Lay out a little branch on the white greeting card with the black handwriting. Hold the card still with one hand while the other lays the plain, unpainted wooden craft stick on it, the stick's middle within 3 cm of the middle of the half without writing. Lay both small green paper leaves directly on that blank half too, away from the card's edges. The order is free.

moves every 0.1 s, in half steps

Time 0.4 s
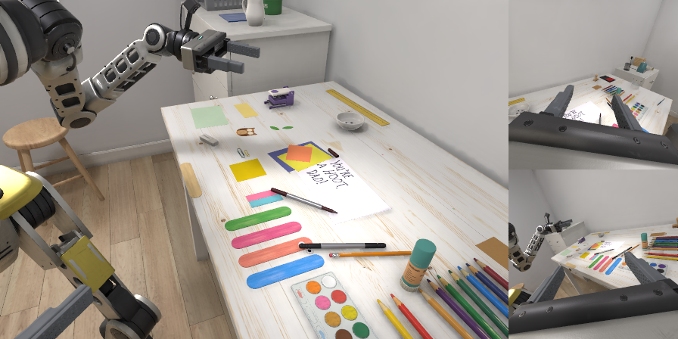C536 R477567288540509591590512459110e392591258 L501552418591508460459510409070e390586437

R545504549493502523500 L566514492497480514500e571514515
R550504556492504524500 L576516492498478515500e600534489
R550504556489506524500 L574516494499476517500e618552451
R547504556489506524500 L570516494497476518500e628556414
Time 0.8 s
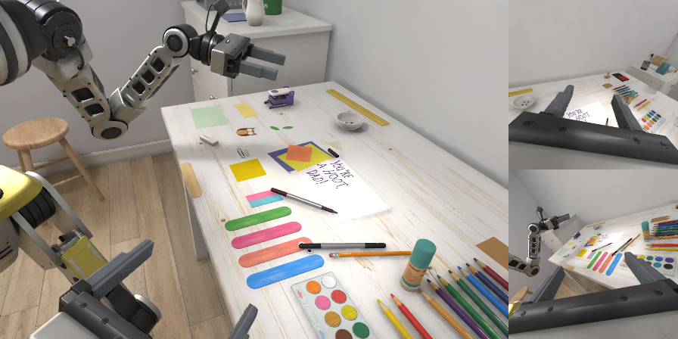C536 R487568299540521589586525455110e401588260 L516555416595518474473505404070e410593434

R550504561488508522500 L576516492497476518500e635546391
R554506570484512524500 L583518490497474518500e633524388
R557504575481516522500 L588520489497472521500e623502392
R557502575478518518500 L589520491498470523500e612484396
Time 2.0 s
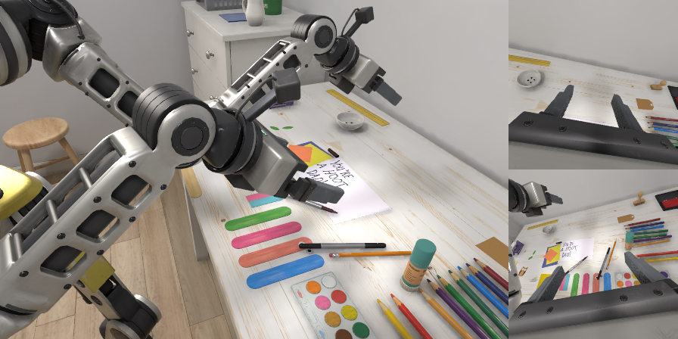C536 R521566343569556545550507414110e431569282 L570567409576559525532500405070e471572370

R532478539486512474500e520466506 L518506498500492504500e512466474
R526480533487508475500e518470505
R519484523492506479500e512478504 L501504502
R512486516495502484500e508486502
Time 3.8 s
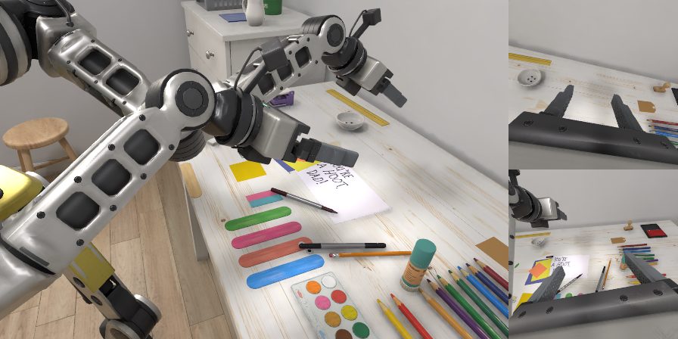C536 R527561351582545536545489411110e435562283 L572568409575560527534500406070e473557357

hold
hold
R500502500
R500510500e501510502 L500510500e500510500
R500522500e501522502 L500522500e500524500
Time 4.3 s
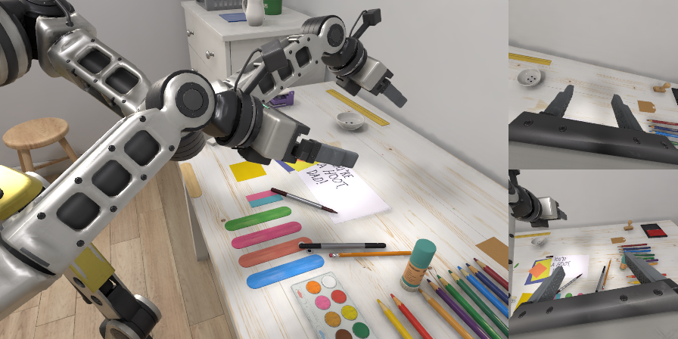C536 R527562351582545536545489411110e435563283 L572568409575560527534500406070e473558357

R502536499e501534502 L500536500e500536500
R500544500e500542500 L501544502e500542500
R500554500e497548499 L501554502e498548501
R500550500e498546501 L500550500e498546501
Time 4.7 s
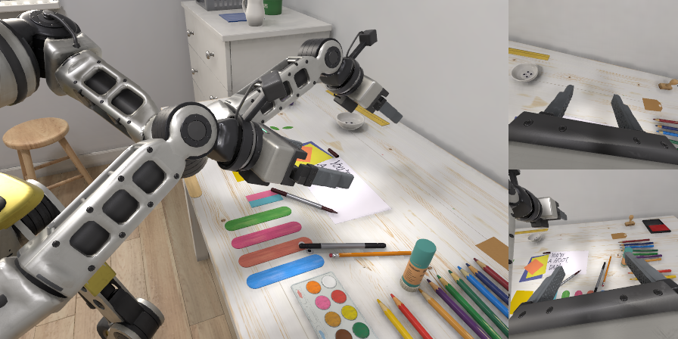C536 R527570351582545536545489411110e435572283 L572577409575560527534500406070e472567357

R500544500e500542500 L500542500e499542498
R500542500e500542500 L499542498e499542498
R500538500e500540500 L500540500e500542500
R500538500e501538502 L500538500e500540500
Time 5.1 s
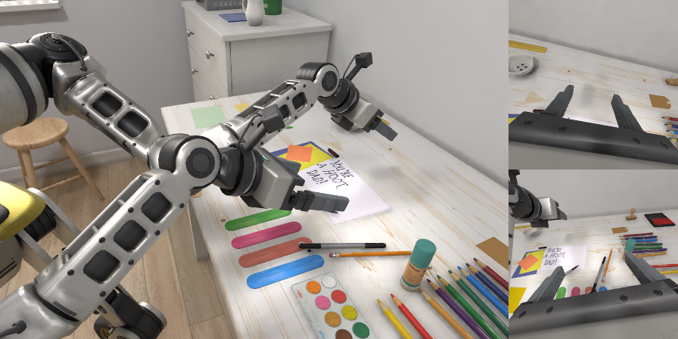C536 R527581351582545536545489411110e434581283 L572588409575560527534500406070e472576357

R500536500e501538502 L500538500e500538500
R500540500e500540500 L500540500e500540500
R500542500e500540500 L500540500e500540500
R500540500e500538500 L500538500e500540500
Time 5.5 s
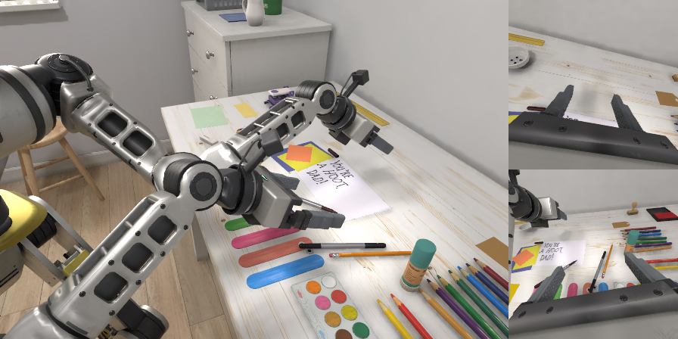C536 R527590351582545536545489411110e434590283 L572596409575560527534500406070e472585357

R500538500e500538500 L500538500e500538500
R500532500e503536501 L500534500e502536499
R500520500e504528500 L500522500e503528498
hold
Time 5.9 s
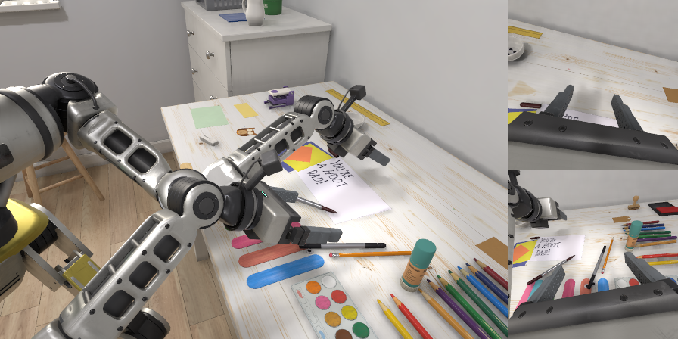C536 R527596351582545536545489411110e435597283 L572603409575560527534500406070e473592357

hold
hold
hold
hold
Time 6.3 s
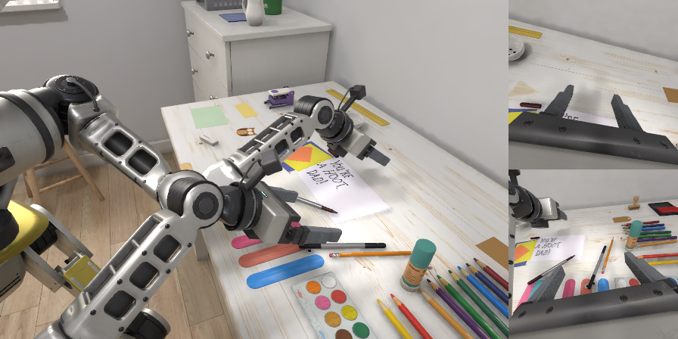C536 R527596351582545536545489411110e435597283 L572603409575560527534500406070e473592357

L500512500
L500528500
L500546500
L500556500
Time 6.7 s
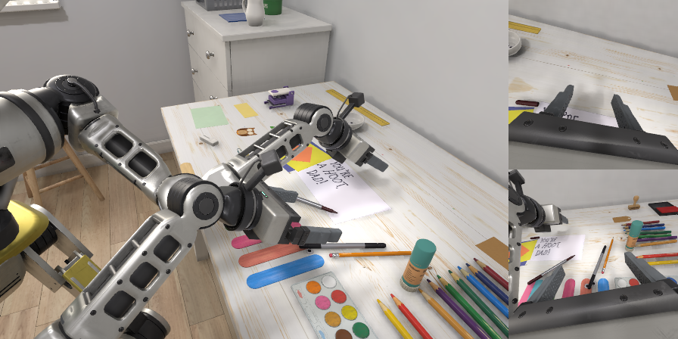C536 R527596351582545536545489411110e435597283 L572607409575560527534500406070e472595357

L500556500
L500548500
L500536500
L500524500
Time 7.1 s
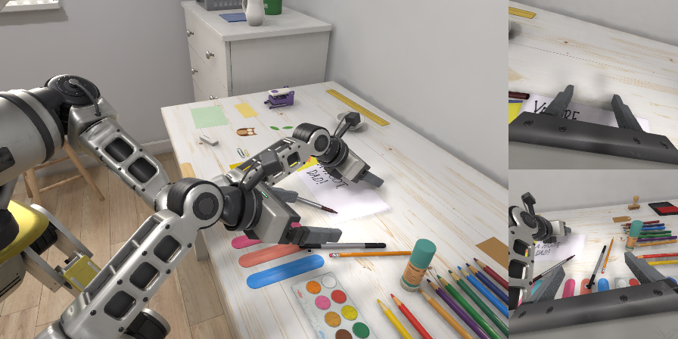C536 R527596351582545536545489411110e435597283 L572619409575560527534500406070e469600358

L500516500
L500516500
L500518500
hold
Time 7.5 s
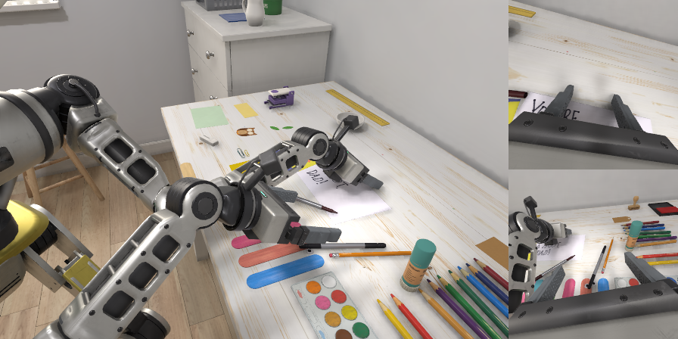C536 R527596351582545536545489411110e435597283 L572620409576559528534500406070e469600358

hold
L493512497
L486508492499502503500
L476506484498504504500
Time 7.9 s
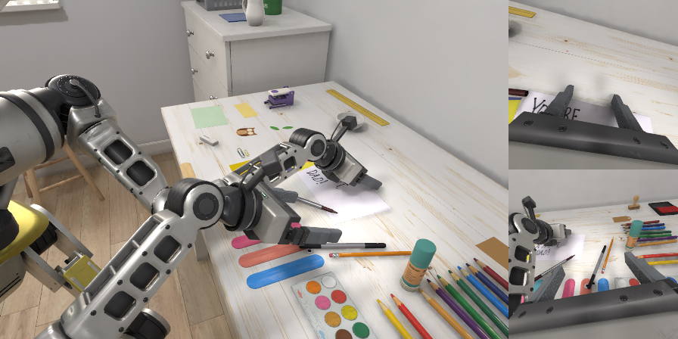C536 R527596351582545536545489411110e435597283 L570620409577558527534500406070e468601357

R500500500 L473506477498508504500
L476506473498514504500
L476506470499516503500
L480506472499514503500
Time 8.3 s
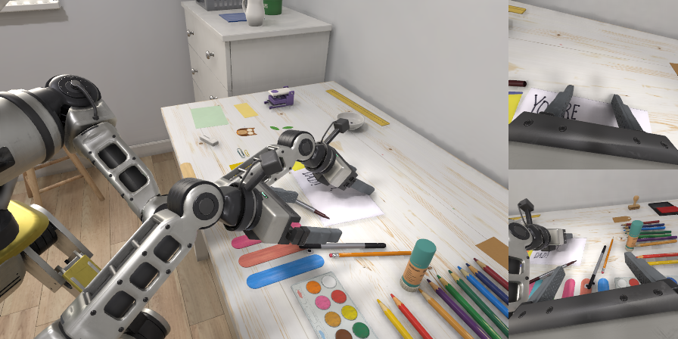C536 R527596351582545536545489411110e435597283 L566620404578559521526500403070e464603354

L485506476499512503500
L490506485
hold
L497506495
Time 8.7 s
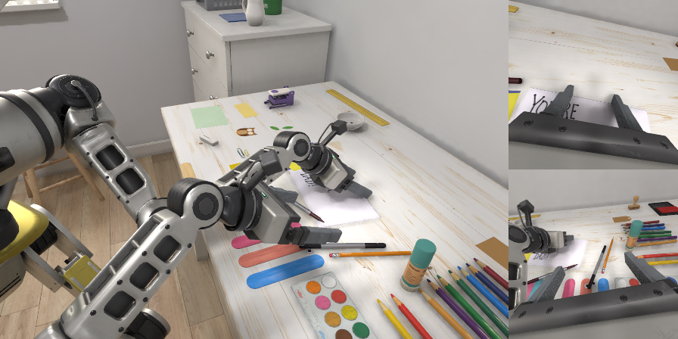C536 R527596351582545536545489411110e435597283 L564620401579559517522500402070e462604353

hold
L498504497
R508508502 L501494497
R518518505e505488504 L503478501499502503486
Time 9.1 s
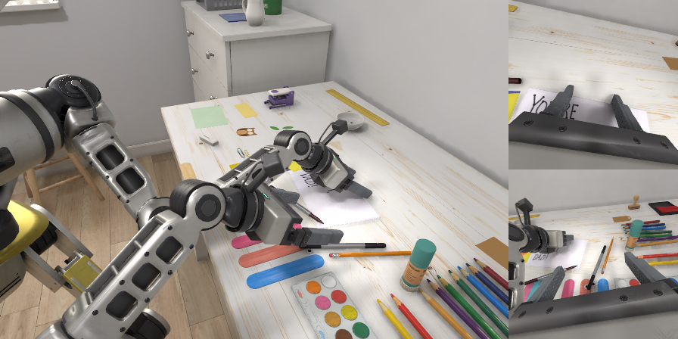C536 R528598351582545536545489411110e435597283 L564619401578560517521500402070e463603352

R531534511e511476507 L502454506499504503500e517484508
R544546517e515468516 L496440512499508503500
R549556518e518466529 L482450516502520506500
R548552517e516466537 L466462517501530509500
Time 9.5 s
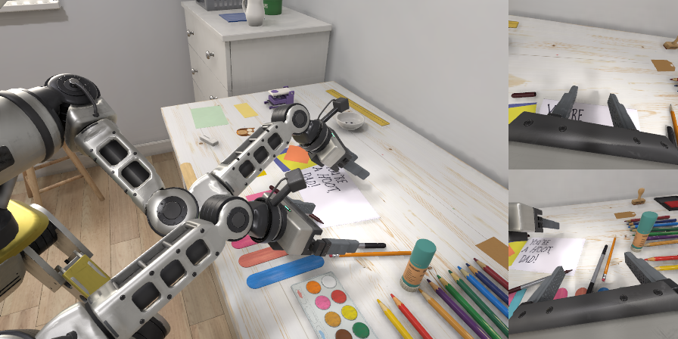C536 R538608355582545536545489411110e438591287 L562608404578562509510501401056e467600355

R536538513e511478536 L456468521500534512500
R523524507 L451472524500536512500
R511512502501500502500 L448472523502536511500
L446476522502536511500
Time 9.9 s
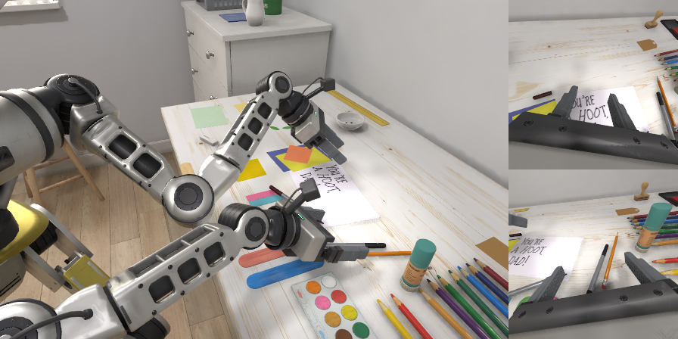C536 R542612356582546536545489411110e439588293 L552602408573568492487502401056e472598361

L443480519500534512500
L440484517500534512500
L434488516500534507500e524470523
L430492516499532506500e530404484
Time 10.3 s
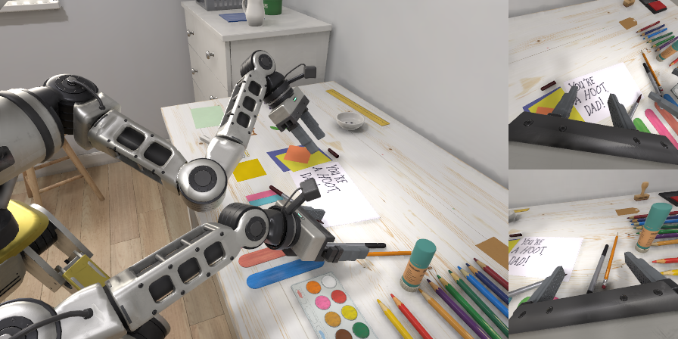C536 R542612356581546536545490411110e439588293 L539599412564573475462501407056e478594368

L417498510497532502500e528348461
L400508499496536500500e518336477
L392518495496536498500e509356504
L393524492496534498500e505380523
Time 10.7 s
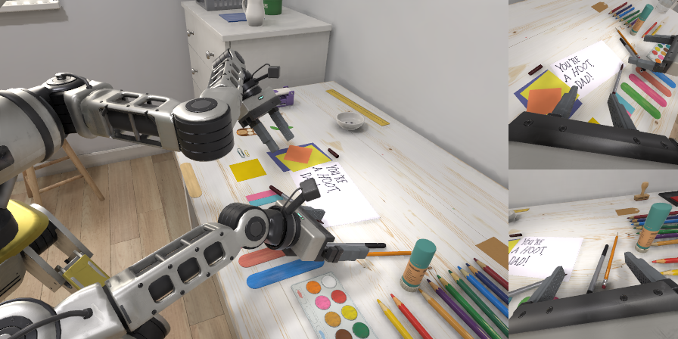C536 R542612356581546536545490411110e439588293 L516600413556570456439500421056e482562364

L392526490496532500500e504406540
L392524490496532500500e505428553
L390524491496532498500e506442562
L391524493496532498500e505450572
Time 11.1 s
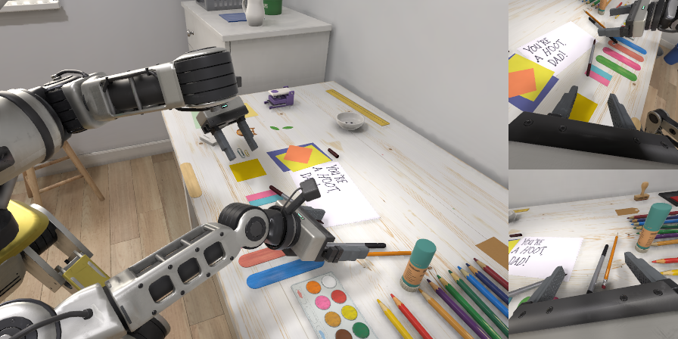C536 R542612356581546536545490411110e439588293 L493605411547567442422499437056e483545375

L391526493496534498500e502452582
L391526493496534498500e497452589
L397524494494532499500e490452594
L406520493496528500500e479454591
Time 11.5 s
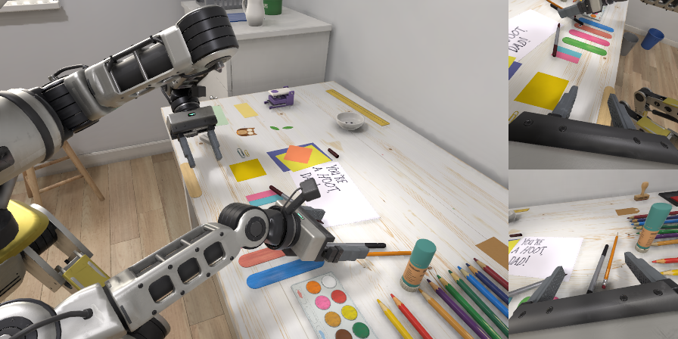C536 R542612356581546536545490411110e439588293 L471610409534563430410500456056e483535394

L430516494498522501500e477462572
L456510497500514500500e480472548
L477506501500508500500e488486526
Le496498509
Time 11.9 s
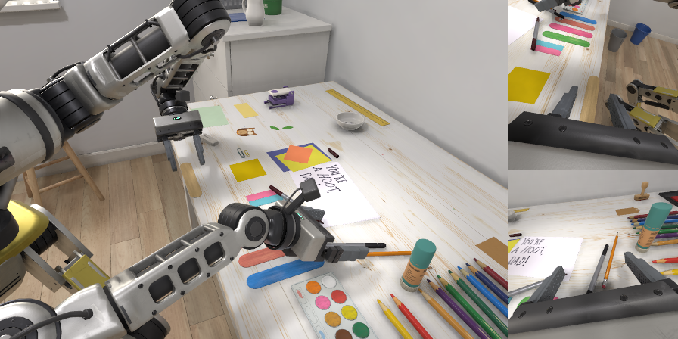C536 R542612356581546536545490411110e439588293 L462612409528562427407500464056e479529406

hold
hold
R501512502 L500512500501500502480
R503524501 L500522500
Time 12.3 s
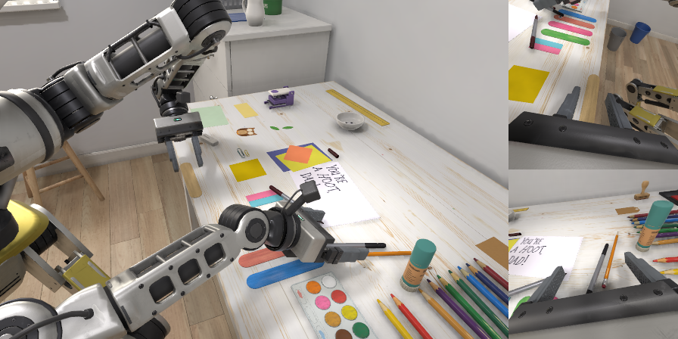C536 R542614356581546536545490411110e439588293 L463614409528563427407500464036e479529406

R503524501 L500530500
R500520500 L500532500
R501518502 L500526500
R500514500 L500518500500502500500
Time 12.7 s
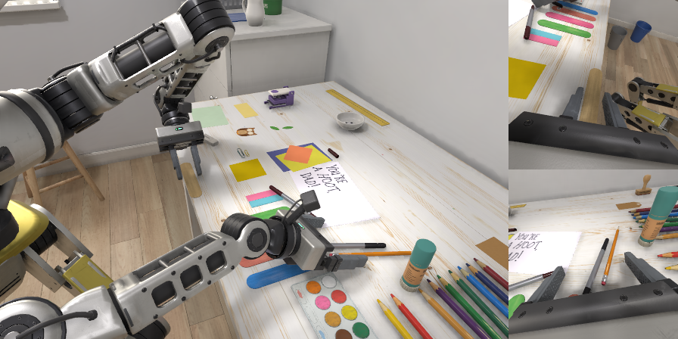C536 R543618356581546536545490411110e439590295 L463619409527563427407500464036e480533410

R500508500
L500504500500500500500
hold
hold
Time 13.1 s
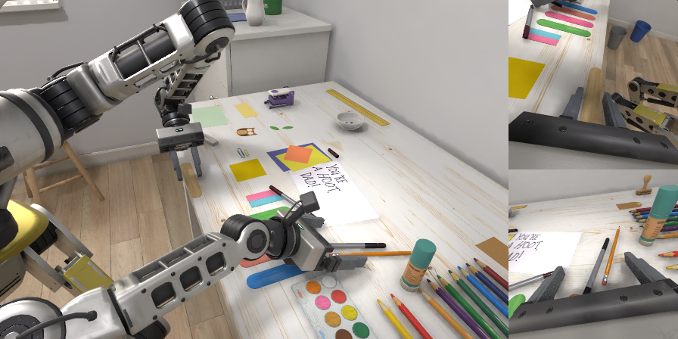C536 R543618356582545536545490411110e439590295 L463620409527562427406500465036e480534411

L500502500501500502490
hold
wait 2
L500500500500500500495
L500490500
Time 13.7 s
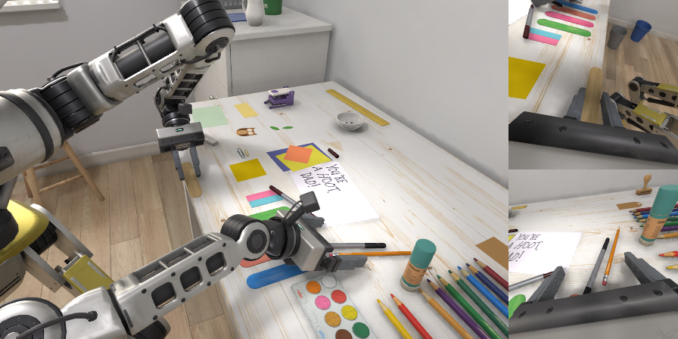C536 R543618356581545537545491411110e439590295 L463620409527563427406500465029e480534411

L500476500
L501470497
L500472500
L500482500
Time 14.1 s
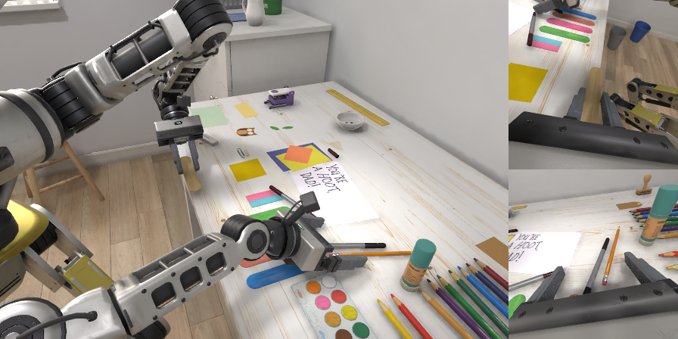C536 R543618356581545537545491411110e439590295 L462615409527563427406500465028e479530407

hold
hold
hold
L513500499
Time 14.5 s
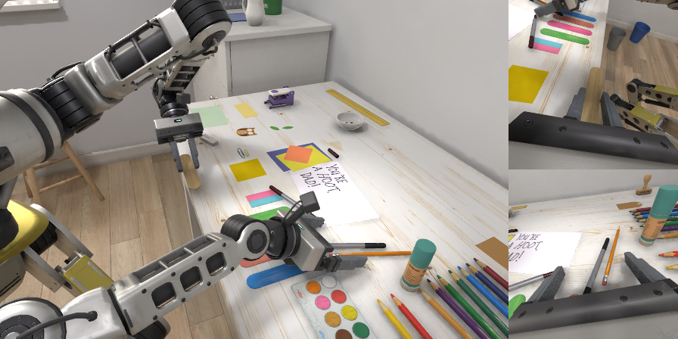C536 R543618356581545537545491411110e439590295 L463613409527563427406500465029e479530406

L528498496500498500500
L551496491500494500500
L572494487500492500500
L589494487500492500500
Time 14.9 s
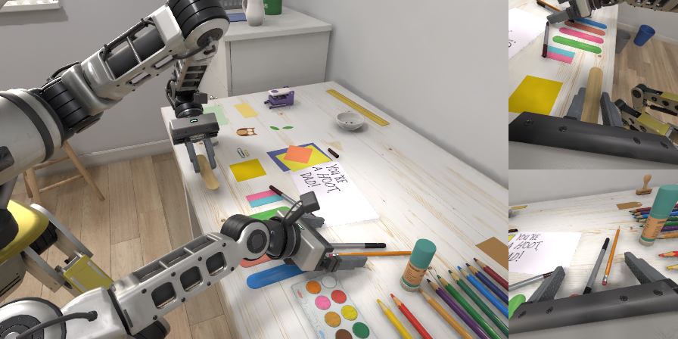C536 R543618356581545537545491411110e439590295 L475612406530563428408500461029e479528400

L597492486500490500500
L602492485500490500500
L604492484500490500500
L604492484499490498500
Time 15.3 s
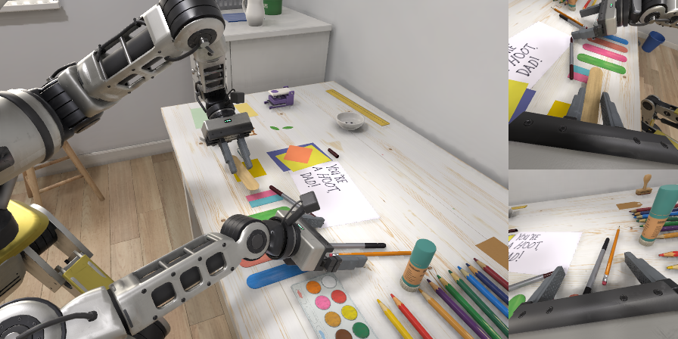C536 R543618356581545537545491411110e439590295 L497611403534563430410499455029e478526391

L603492483501488497500
L600494479500488500500e497500481
L600496475500488500500
L598498469502486499500
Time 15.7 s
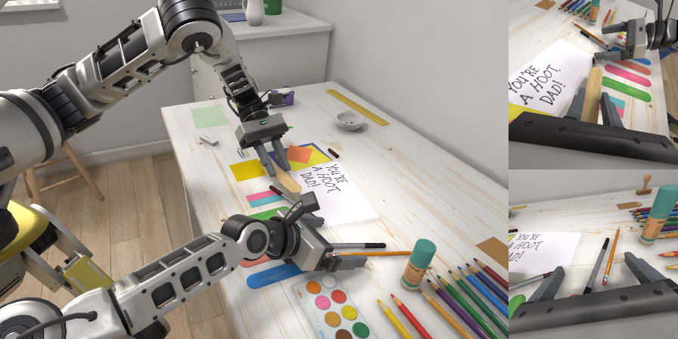C536 R543618356581545537545491411110e439590295 L519609398540563433414499448029e477526386

L596500461502484499500
L591504452499480498500
L584510445499478498500
L574518444502480499500
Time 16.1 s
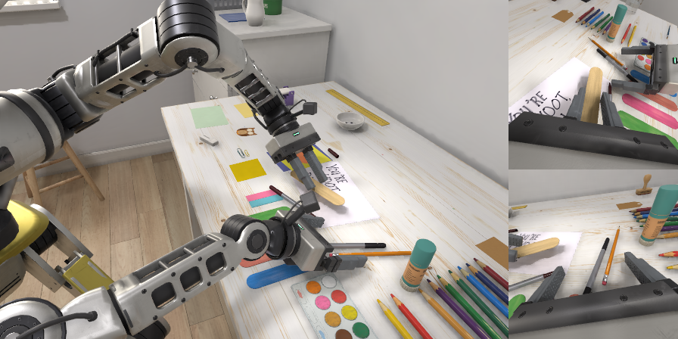C536 R543618356581545537545491411110e439590295 L536610388548562438421499438029e478530378

L562528452502482499500e506548442
L537536472e510560449
L514538491500496500500e511546476
L501530502
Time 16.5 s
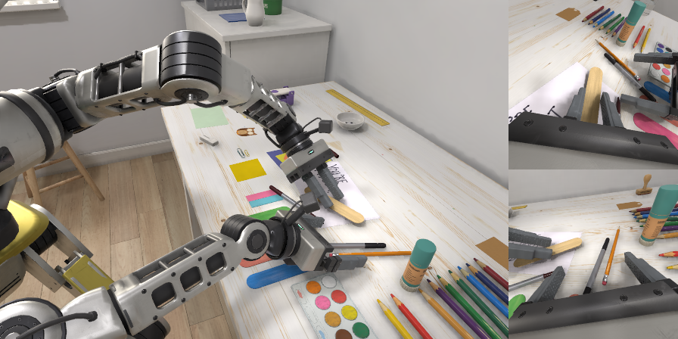C536 R543618356581545537545491411110e439590295 L545618382553562442427500432029e479539369

L499520503
L501510502
hold
L500502500
hold
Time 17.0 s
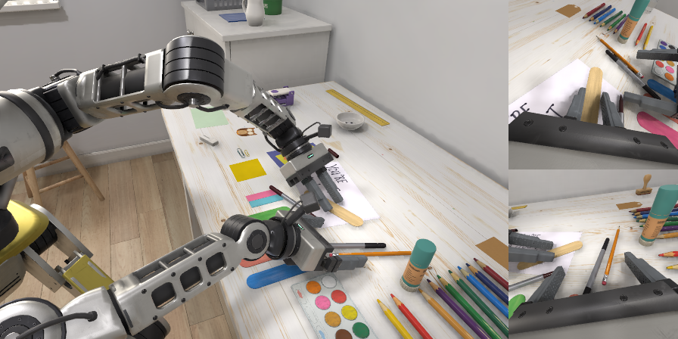C536 R543618356581545537545491411110e439590295 L545619382553562443427500432029e480541369

L500502500500500500515
L500500500500500500507
hold
L500490500
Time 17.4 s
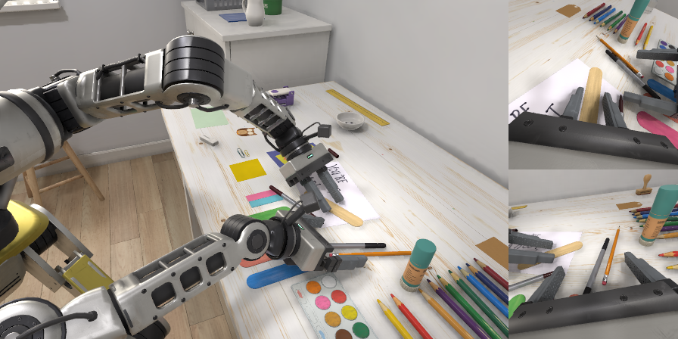C536 R543618356581545537545491411110e439590295 L545619382553562443427500432036e480541369

L499476503
L496458517
L490450537500498500540
L481466564500498500540
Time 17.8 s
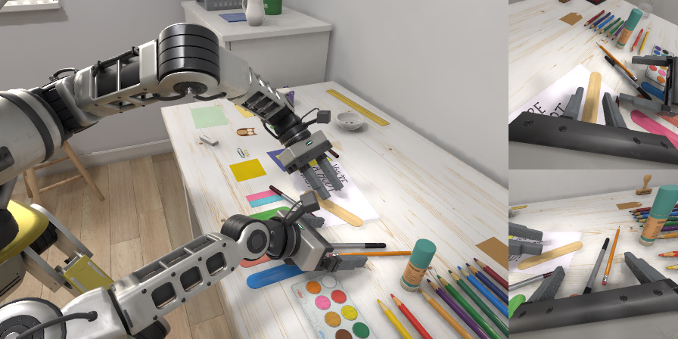C536 R543618356581545537545491411110e439590295 L543611386554562443427500431041e478536370

L476490586499496498540
L472502598497496499538
L471504601498496501500e519502571
L473504600500496500500
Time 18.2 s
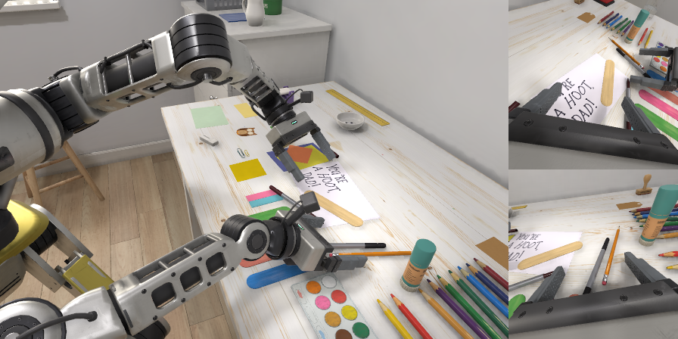C536 R543618356581545537545491411110e439590295 L537610406555561444429500429110e482536383

L472504598499494498500
L472504598
L473504600499496498500
L473504600499494498500
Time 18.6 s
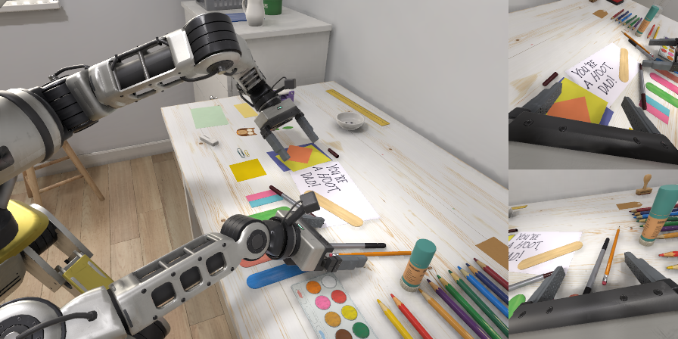C536 R543618356581545537545491411110e439590295 L531611427558560445432500427110e484539399

L472502598
L472502598500496500500
L472504598500494500500
L472504598499494498500
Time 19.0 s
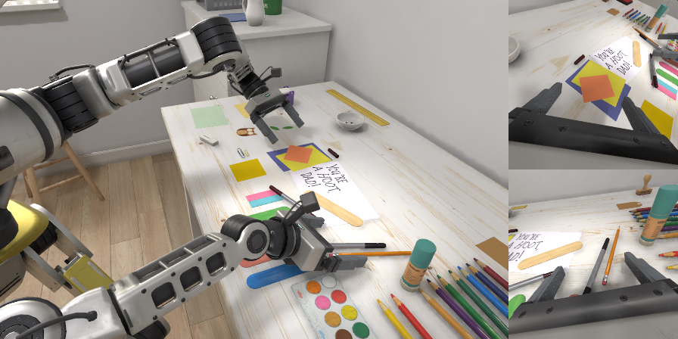C536 R543618356581545537545491411110e439590295 L525611449560560447434500425110e483544415

L474504597499496498460e474522583
L475504591500496500460
L477502580500496500460
L484502557499496498474
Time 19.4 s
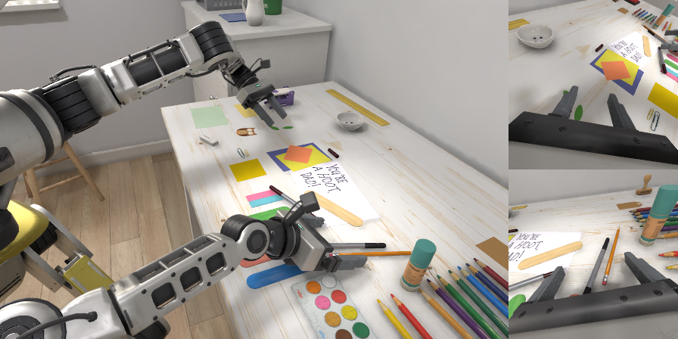C536 R543618356581545537545491411110e439591295 L519612469562559448436499423049e477549432

L489502535
L498502515
L500500504
hold
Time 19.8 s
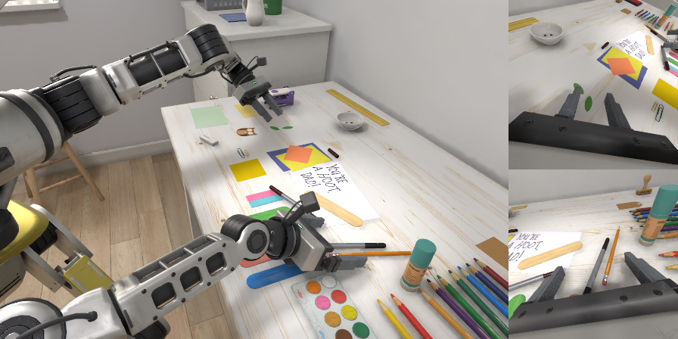C536 R543618356581545537545491411110e439591295 L518612474563559449437500422044e475551436

hold
hold
hold
L502502499
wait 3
L503512501500500500475
